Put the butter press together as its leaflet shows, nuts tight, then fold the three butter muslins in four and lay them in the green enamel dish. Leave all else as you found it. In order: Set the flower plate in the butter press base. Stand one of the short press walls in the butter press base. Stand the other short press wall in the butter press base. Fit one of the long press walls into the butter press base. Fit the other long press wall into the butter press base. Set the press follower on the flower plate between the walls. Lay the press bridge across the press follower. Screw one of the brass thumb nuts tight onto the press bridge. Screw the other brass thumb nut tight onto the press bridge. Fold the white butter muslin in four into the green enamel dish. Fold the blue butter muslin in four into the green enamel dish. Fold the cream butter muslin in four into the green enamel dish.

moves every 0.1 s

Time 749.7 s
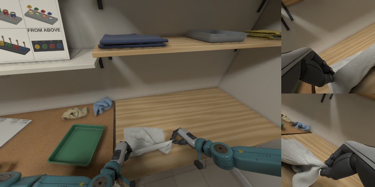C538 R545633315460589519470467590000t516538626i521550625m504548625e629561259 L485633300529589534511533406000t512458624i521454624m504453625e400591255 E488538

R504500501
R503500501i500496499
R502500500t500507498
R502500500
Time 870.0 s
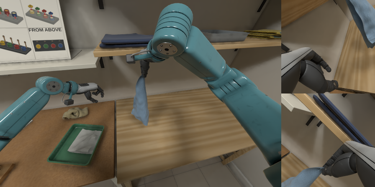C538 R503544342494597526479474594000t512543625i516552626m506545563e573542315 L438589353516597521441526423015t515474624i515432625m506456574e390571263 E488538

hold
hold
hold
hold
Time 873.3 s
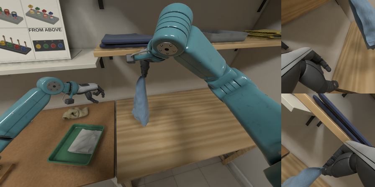C538 R503544342494597526479474594000t512543625i516552626m506545563e573542315 L440589353520596517444526421017t515475624i516431625m506456574e391571263 E488538

L505503500496499495500
L506504500495499494500
L506504500494498493500
L506504500493498492500
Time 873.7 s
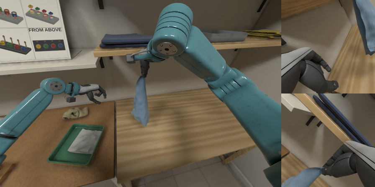C538 R503544342494597526479474594000t512543625i516552626m506545563e573542315 L442591353529595510448524418017t515475624i516431625m506456574e392572264 E488538

L506505499492498491500
L507506499492497490500
L508506500492497490500
L508506500492498490500
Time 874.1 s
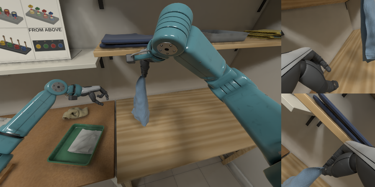C538 R503544342494597526479474594000t512543625i516552626m506545563e573542315 L446593352542591500454521414017t515475624i516431625m506456574e395574266 E488538

L508505500492498490500
L507506499492497490500
L508506499492497490500
L508506499492498490500
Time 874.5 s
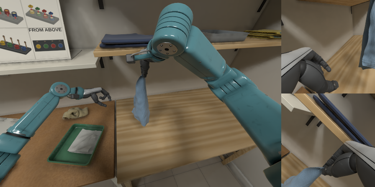C538 R503544342494597526479474594000t512543625i516552626m506545563e573542315 L450595351556583491460517410017t515475624i516431625m506456574e398577266 E488538

L508506500492498491500
L508506500492497491500
L508507499492497490500
L507507499492498490500
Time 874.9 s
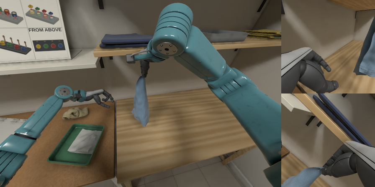C538 R503544342494597526479474594000t512543625i516552626m506545563e573542315 L454598351567572484466511407017t515475624i516431625m506456574e400579267 E488538

L508507499492498490500
L508506499492497490500
L508506499491497490500
L508507499491498490500
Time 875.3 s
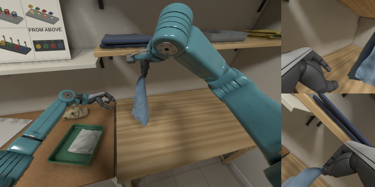C538 R503544342494597526479474594000t512543625i516552626m506545563e573542315 L458600350578559478470504405017t515475624i516431625m506456574e404582267 E488538

L508507499492498490500
L508507499492497491500
L509507499492497491500
L508506499492498490500
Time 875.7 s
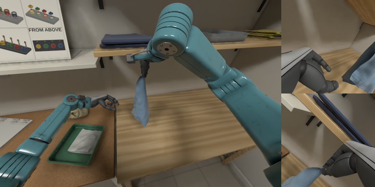C538 R503544342494597526479474594000t512543625i516552626m506545563e573542315 L461602350586544475474497403017t515475624i516431625m506456574e407585267 E488538

L508507499492498490500
L509507499492497490500
L509507499492497490500
L509507498492498490500
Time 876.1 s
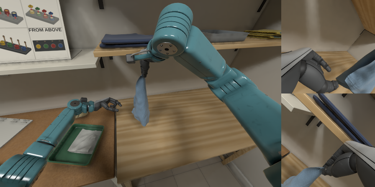C538 R503544342494597526479474594000t512543625i516552626m506545563e573542315 L465604349593528474476489403017t515475624i516431625m506456574e411588267 E488538

L508507498492498490500
L508507499492497490500
L509507499492497491500
L509507498492498491500
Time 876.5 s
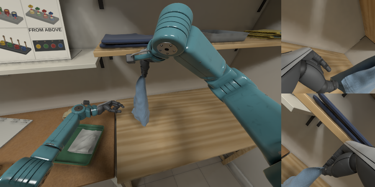C538 R503544342494597526479474594000t512543625i516552626m506545563e573542315 L469606349596511475478481404017t515475624i516431625m506456574e415591266 E488538

L508506498492498491500
L507506498493498491500
L507505499494498492500
L507505499494498493500
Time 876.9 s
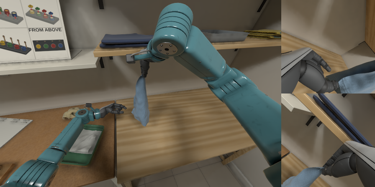C538 R503544342494597526479474594000t512543625i516552626m506545563e573542315 L472608348597496478477474406017t515475624i516431625m506456574e418594265 E488538

L506505499495498494500
L505504499496499495500
L504503499496499496500
L503502499497499497500
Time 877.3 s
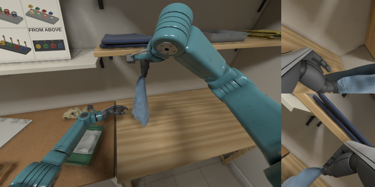C538 R503544342494597526479474594000t512543625i516552626m506545563e573542315 L474610348597488480477469408017t515475624i516431625m506456574e421596264 E488538

L502502499498499498500
L501501500
hold
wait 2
L503499500
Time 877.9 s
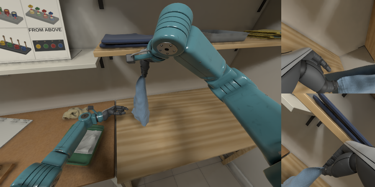C538 R503544342494597526479474594000t512543625i516552626m506545563e573542315 L475610348597487481477469408017t515475624i516431625m506456574e421596263 E488538

L506499499
L509499498
L511498497
L513498497500500499500
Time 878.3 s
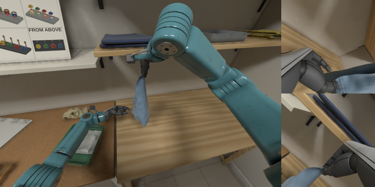C538 R503544342494597526479474594000t512543625i516552626m506545563e573542315 L478609347597487481477469408017t515475624i516431625m506456574e422598262 E488538

L513499498e502501499
L513499498
L512498498
L512498497
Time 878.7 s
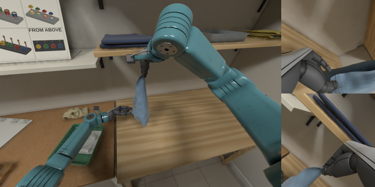C538 R503544342494597526479474594000t512543625i516552626m506545563e573542315 L484609346597486481477469408017t515475624i516431625m506456574e423599262 E488538

L512498498
L510499498
L507500499
L503500499
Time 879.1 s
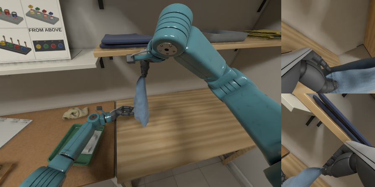C538 R503544342494597526479474594000t512543625i516552626m506545563e573542315 L488608345597486481477469408017t515475624i516431625m506456574e425599261 E488538

L501500500500501500500
L500500500
hold
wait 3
Lt500494500i500504500
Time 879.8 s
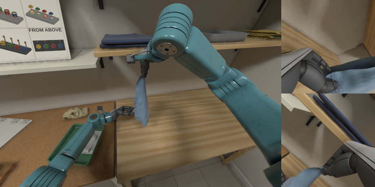C538 R503544342494597526479474594000t512543625i516552626m506545563e573542315 L488608345597486480476469408017t515475624i516431625m506456574e425599261 E488538

hold
Li500504500
Lt500495500i500505500
Lt500496500
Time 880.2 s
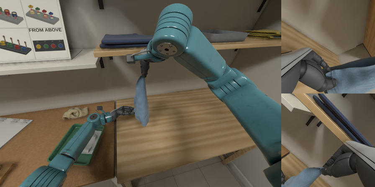C538 R503544342494597526479474594000t512543625i516552626m506545563e573542315 L488608345597486480476469408008t515469625i516436625m506456574e425599261 E488538

Lt500496500i500505500
Lt500495500i500505500
Li500505500
Lt500495500i501505500
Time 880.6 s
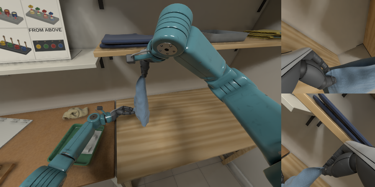C538 R503544342494597526479474594000t512543625i516552626m506545563e573542315 L488608345597486480476469408000t515464625i516442626m506456574e425599261 E488538

Lt500495500i501505500
Lt500495500i501505500
Lt499495500i500505500
Lt500493500i501506499
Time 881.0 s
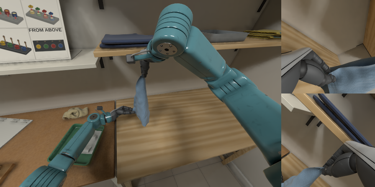C538 R503544342494597526479474594000t512543625i516552626m506545563e573542315 L488608345597486480476469408000t515460625i516445626m506456574e425599261 E488538

Lt500493499i501507498
Ri507467482 Lt501491497i502510497
Lt502478492i504523491m500500497
Lt503467486i506532484
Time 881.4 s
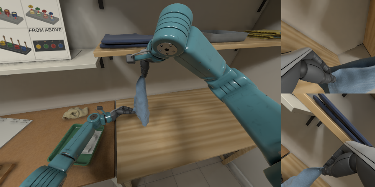C538 R503544342494597526479474594000t512543625i516552626m506545563e573542315 L488608345597486480476469408000t515461626i517447626m506456574e425599261 E488538

Lt504463484i507534482m500500497
Lm500500497
Lm500500497
Lm500500497
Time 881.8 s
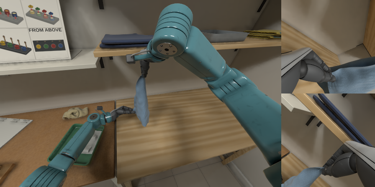C538 R503544342494597526479474594000t512543625i516552626m506545563e573542315 L488608345597486480476469408000t515459626i516446626m506456570e425599261 E488538

Lm500500497
Lm500500497
Lm500500497
Lm500500497
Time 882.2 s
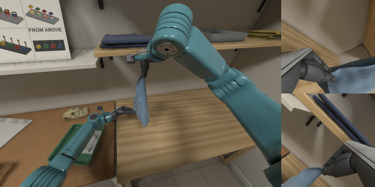C538 R503544342494597526479474594000t512543625i516552626m506545563e573542315 L488608345597486480476469408000t515459626i516446626m506456566e425599261 E488538

Lm500500497
Lm500499498
hold
hold
R502500501 L499499500500499501500
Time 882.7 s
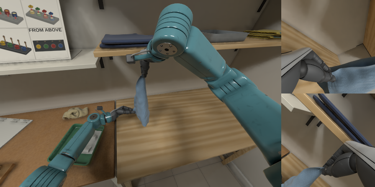C538 R503544342494597526479474594000t512543625i516552626m506545563e573542315 L488608345597486480476469408000t515459626i516446626m506455563e425599261 E488538

R504501502500500501500e509496498 L498498500501499503500
R506501503e513494497 L496498500502499504500
R507501503500499501500e514497497 L495496501502499505500
R509502504500498502500e515500496 L494496501502499506500
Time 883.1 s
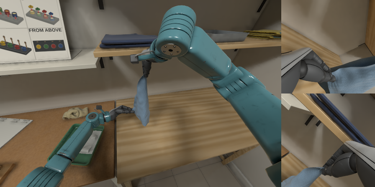C538 R505545343493596526479474594000t512543625i516552626m506545563e577541314 L487607345598492481480469407000t515459626i516446626m506455563e422599261 E488538

R511504506499499502500e518500495 L494495501503498508500
R513504507499499503500e521499493 L493493501504498509500
R514504507499498503500e522502492 L492491500505498510500
R514505508499498503500e520506492 L492491501505498511500
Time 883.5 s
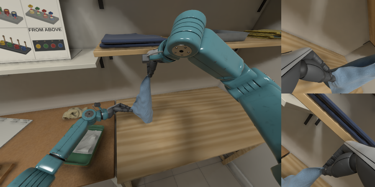C538 R510546346489596524478474594000t512543625i516552626m506545563e586541311 L484605346599505484486472405000t515459626i516446626m506455563e416598260 E488538

R514506508499499503500e519507492 L492490501505497511500
R515507508499499503500 L492490501505497511500
R515508508499498503500 L492489501505498512500
R514507508499498503500 L493488501505498512500
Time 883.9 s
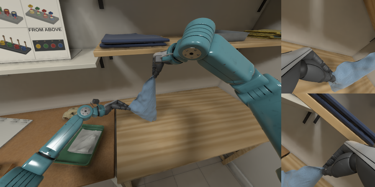C538 R516549349484596522477474594000t512543625i516552626m506545563e594544307 L480601346597523489494478403000t515459626i516446626m506455563e409594260 E488538

R513508508499499503500e514512491 L494489501505497511500
R513508508499499503500e513512491 L494489501505497511500
R513509508499499503500 L494489501505498512500
R513509508499499503500 L495488501505498512500
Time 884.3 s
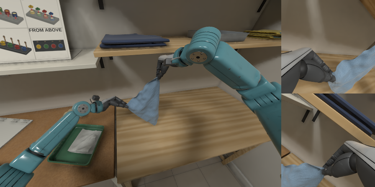C538 R521553352479596520476475594000t512543625i516552626m506545563e600549304 L478597347591540495501485401000t515459626i516446626m506455563e403589261 E488538

R512509508499498503500 L496487502505497511500
R511510507500498503500 L496487501505497511500
R511510507500499503500 L496487501504497512500
R511510508499499503500 L497487501504498512500
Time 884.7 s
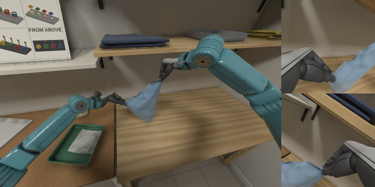C538 R526557355475595519475475593000t512543625i516552626m506545563e605552299 L475592348583555502508493401000t515459626i516446626m506455563e400585262 E488538

R510510508499498503500 L498486502505498511500t504465483
R510511508499498503500 L498487502505498511500
R509511507499498503500 L498487501505497512500
R509511507499499503500 L499486501505497512500
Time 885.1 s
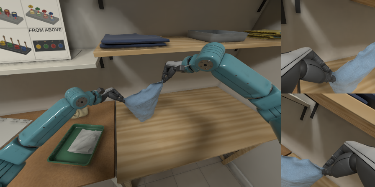C538 R530562359470594516473475593000t512543625i516552626m506545563e609554295 L474587349572568510512501401000t515460626i516446626m506455563e399580265 E488538

R509511507499499503500 L500485501505498511500
R509512507499499504500 L501485502505498511500
R507512507499498504500 L501486502505497512500
R507512507500498503500 L501486502504497512500
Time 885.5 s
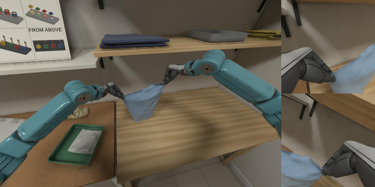C538 R533567362465593514473475593000t511543625i516552626m506545563e612556292 L474581350559579518514511402000t515460626i516446626m506455563e401576269 E488538

R506511507500499502500 L501487502504498511500e502485510
R505511506499499502500 L502488501504498509500
R504509505499499502500 L502489501504498508500
R504508504499499502500 L502490501503498507500
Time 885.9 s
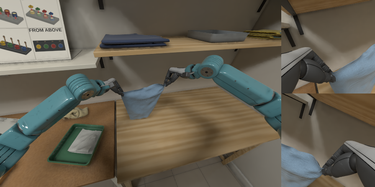C538 R536571364462592513472475593000t511543625i516552626m506545563e613557290 L474576351547585524516519403000t515460626i516446626m506455563e402571273 E488538

R503507503500499502500 L501492501502499506500
R502505502 L501494501502499505500
R501504502500500501500 L501496501
L501498501501500502500
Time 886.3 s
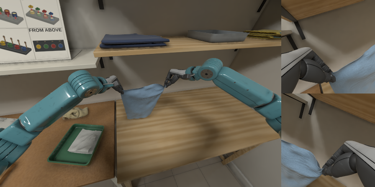C538 R536573365460591512471475592000t511543625i517552626m506545563e614558289 L474574351540587527516523404000t515460626i516446626m506455563e404568276 E488538

hold
L500500500
hold
hold
hold
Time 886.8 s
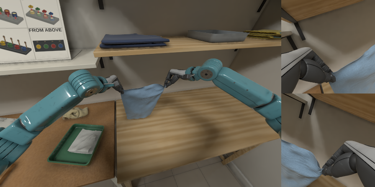C538 R536574365460591512471475592000t511543625i517552626m506545563e614558289 L474574351539588528515523404000t515460626i516446626m506455563e404568276 E488538

hold
hold
hold
hold
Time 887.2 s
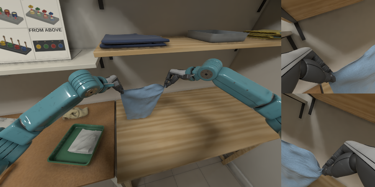C538 R536574365460591512471475592000t511543625i517552626m506545563e614558289 L474574351539588528515523404000t515460626i516446626m506455563e404568276 E488538

hold
hold
hold
hold
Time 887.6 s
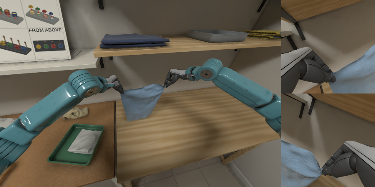C538 R536574365460591512471475592000t511543625i517552626m506545563e614558289 L474574351539588528515523404000t515460626i516446626m506455563e404568276 E488538

hold
R501500501498497499500 L499499500
R502499502496493498500 L499498500499500500500
R503498503494490497500 L498498501
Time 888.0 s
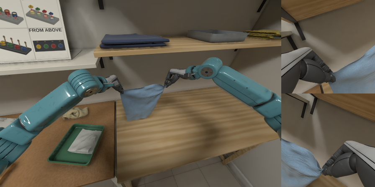C538 R537573366461592508467478592000t511544625i517552626m506545563e613558291 L474573351539588527515523404000t515460626i516446626m506455563e404568276 E488538

R504497504493488496500 L498498501499501499500
R504497504493487496500 L497497501498501499500
R503497504493487496500 L497497501
R504497505493487496500 L498497501499500500500
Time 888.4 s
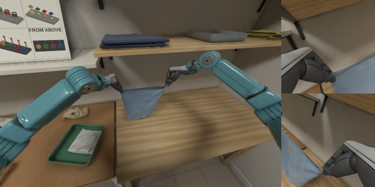C538 R538572367466594491449490585000t510544624i517552626m506545563e607556296 L473572352541588525515521403000t515460626i516446626m506455563e403567276 E488538

R504497505493487495500 L498497501498501500500
R503498503494489496500 L497498501
R503498504496492497500 L497499501
R499502506501501500500t509530486 L498505508 B501500500
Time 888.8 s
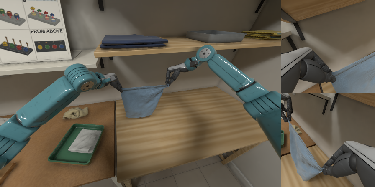C538 R539572367472594480438498578000t509545624i517551626m506545563e602555302 L472571352541588523513519403000t515460626i516446626m506455563e403566278 E488538

B501500500
R499503506501502500500
hold
L498503503
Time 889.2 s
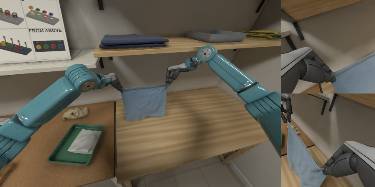C538 R539572367471594482439497579000t509545624i517551626m506545563e603555301 L473571352541588523514519403000t515460626i516446626m506455563e403566277 E488538

R499501503
hold
hold
hold
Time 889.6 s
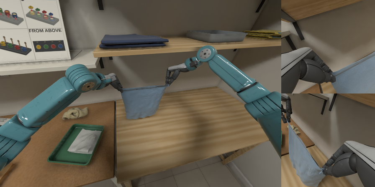C538 R539572367471594481439497579000t509545624i517551626m506545563e602555301 L473571352541588523514519403000t515460626i516446626m506455563e403566277 E488538

hold
hold
hold
hold
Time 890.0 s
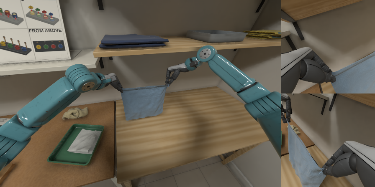C538 R539572367471594481439497579000t509545624i517551626m506545563e602555301 L473571352541588523514519403000t515460626i516446626m506455563e403566277 E488538

hold
hold
hold
hold
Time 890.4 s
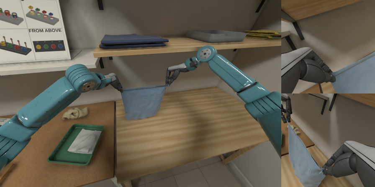C538 R539572367471594482439497579000t509545624i517551626m506545563e602555301 L473571352541588523514519403000t515460626i516446626m506455563e403566277 E488538

hold
hold
hold
hold
